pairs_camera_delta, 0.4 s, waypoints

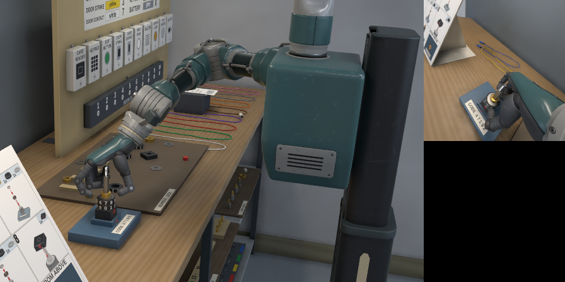R -224 121 1241, 1 100 4, -95 3 -31, 32, tips 15 14 107, 16 79 107, 7 43 74, -10 42 64, -22 40 57. Base. Camera 605, 6 -94 -32

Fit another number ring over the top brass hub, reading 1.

position x=+3 y=-57 z=-17 rotation rx=+0.0 ry=-2.2 rz=-0.8 grip=-1 thumb thumb_x=+0 thumb_y=+1 thumb_z=+0 index index_x=+0 index_y=+0 index_z=+0 middle middle_x=+0 middle_y=+0 middle_z=+0 ring ring_x=+0 ring_y=-1 ring_z=+2 little little_x=+0 little_y=-1 little_z=+2 | base forward=+0 left=+0 turn_left=+0.0
